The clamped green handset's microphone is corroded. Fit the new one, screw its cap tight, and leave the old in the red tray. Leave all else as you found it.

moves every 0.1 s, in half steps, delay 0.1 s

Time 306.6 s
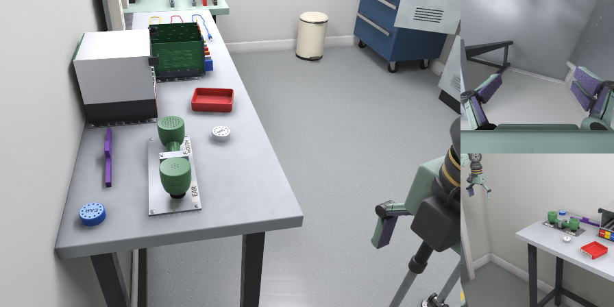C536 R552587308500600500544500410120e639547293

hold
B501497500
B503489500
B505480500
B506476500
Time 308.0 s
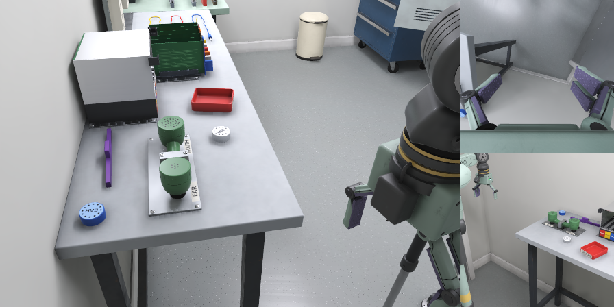C536 R546587316500600500544500410120e632547301

R473502539500510500460
R458502563500512500460
R446502579500514500460
R440502585500514500465
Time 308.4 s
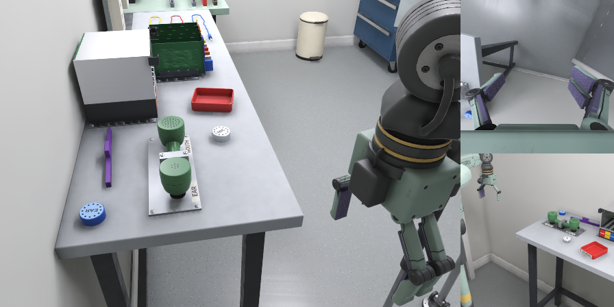C536 R538587328500600500537500407100e622546301

R439504588500514500500e418486519
R439504590501514502500e418484525
R439502590501516502500
R437502590501516502500
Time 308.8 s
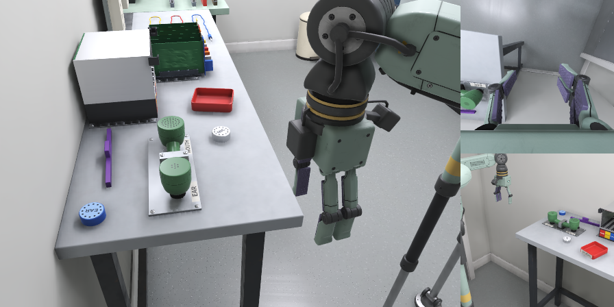C536 R526588344500600500528500404074e604543306

R437504590500516500500
R439504588500516500500
R439502590501518502500
R439502590501518502500
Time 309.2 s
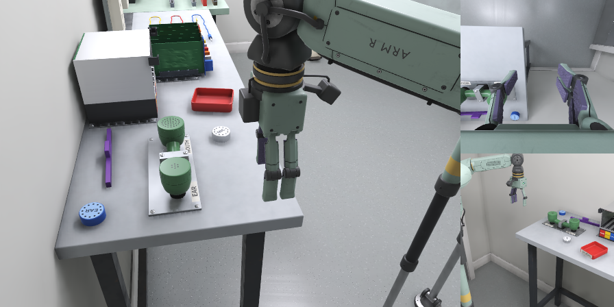C536 R513588363501600500516499401074e584542316

R440502587501516502500
R439502588501516502500e427500564
R437504588501516502500e429502572
R437504588501518502500e432506575
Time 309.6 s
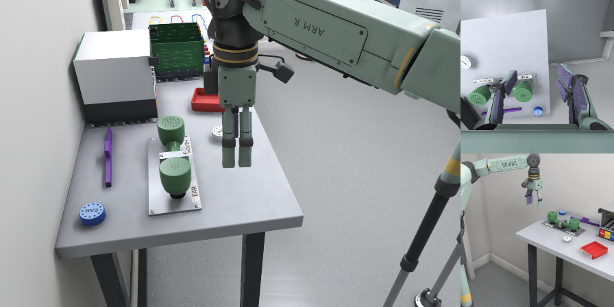C536 R498589385501600500502500400073e567543330

R439504588501516502500
R439502588501516502500
R439504590501516502500
R439506588501516502500
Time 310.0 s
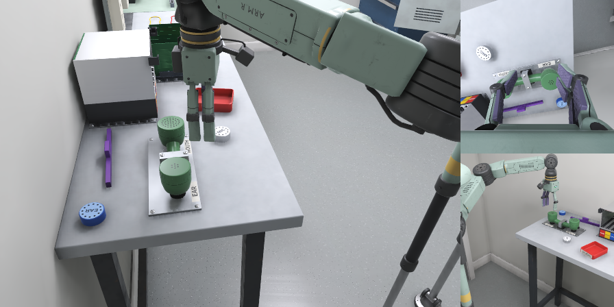C536 R484589404501600500490500401073e554546349

R437506588501514502500
R438510586501514502500
R444518578501514502500
R458524558499512503500
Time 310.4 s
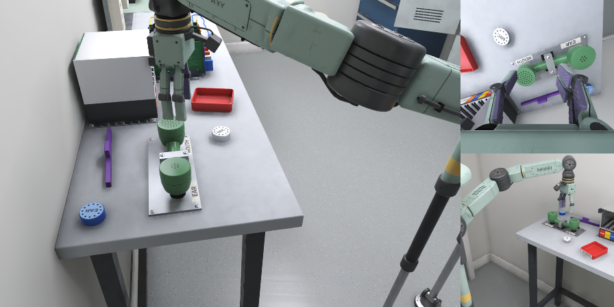C536 R473591420501600500480500402073e544550373

R473526534499510503500
R485516513501506502500
hold
hold
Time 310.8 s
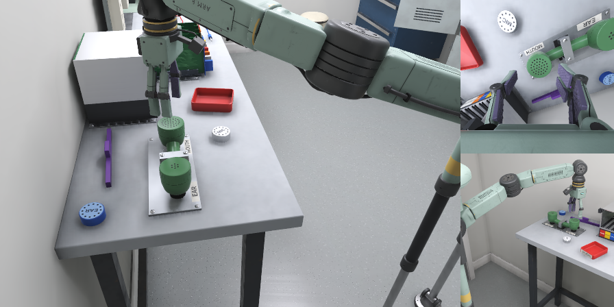C536 R468595427500600500474500403074e543553380

hold
R501516497500514500500
R503534495500526500500
R500552494500526500500
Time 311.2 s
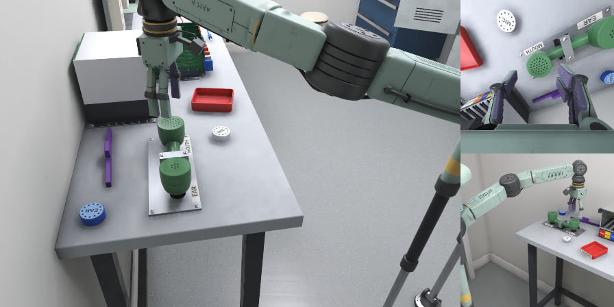C536 R468599426500600500465500406073e543554378

R500556494500520500500
R501546497500510500500
R500532500
R500516500
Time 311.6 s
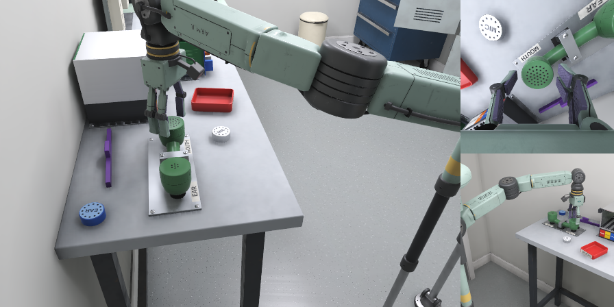C536 R468608426500600500457500410074e542559374

hold
hold
R500498500500500500460
R500498500500500500460
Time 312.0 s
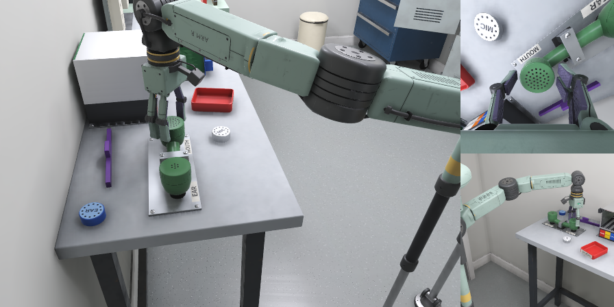C536 R468609426500600500457500410073e542559374

R501500502500500500460
R501500502500500500460
R500500500500502500460
R500500500500502500490
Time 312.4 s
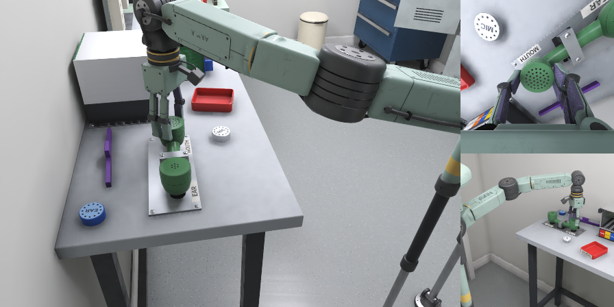C536 R468609426500600500457500410058e542559374

R500500500500500500490
R500500500500500500490
hold
hold
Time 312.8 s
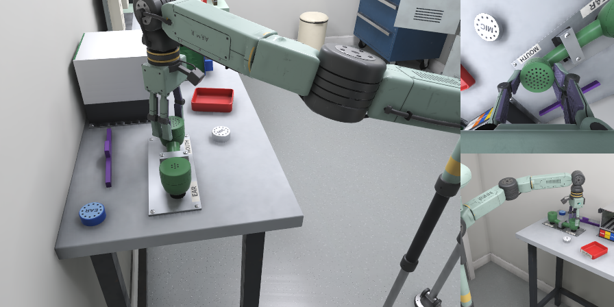C536 R468609426500600500456500410057e542559374

R500500500500454500500
R500500500500408500500
R500500500500388500500
R500500500500390500500
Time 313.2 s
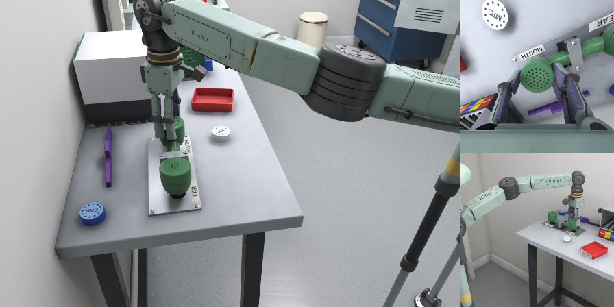C536 R468609426500600500509500400057e542558374

R500500500500390500500
R500500500500388500500
R500500500500388500500e505484503
R500500500500388500500
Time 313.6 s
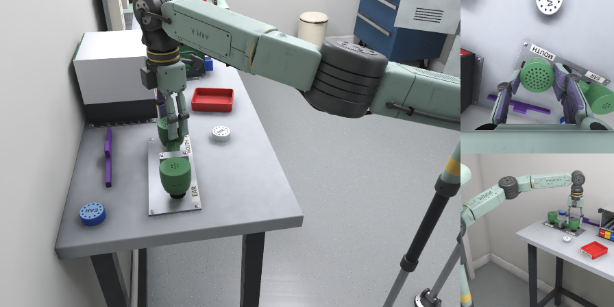C536 R468609426500600500571500430057e542556375

R500500500500386500500
R500500500500388500500
R500500500500388500500
R500500500500388500500
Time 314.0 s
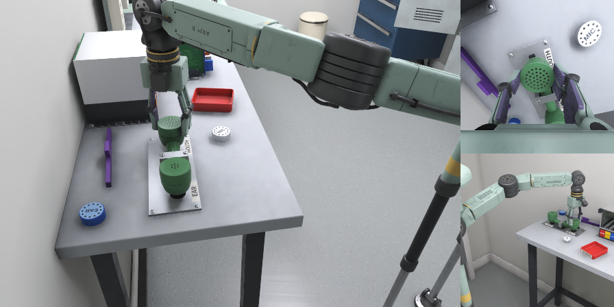C536 R468609426500600500600500504057e543554375

R500500500500388500500
R502500499500390500500
R502500499500388500500
R502500499500390500500
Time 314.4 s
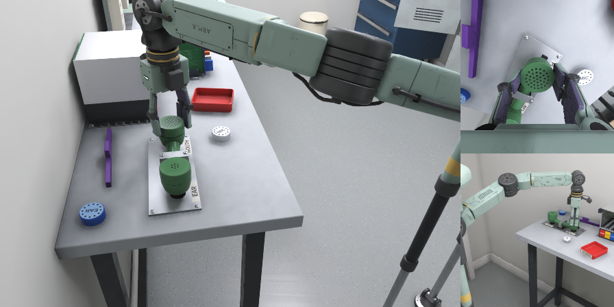C536 R468609426500600500565500576057e543553376

R502500499500388500500
R502500499500390500500
R502500499500388500500
R502500499500388500500
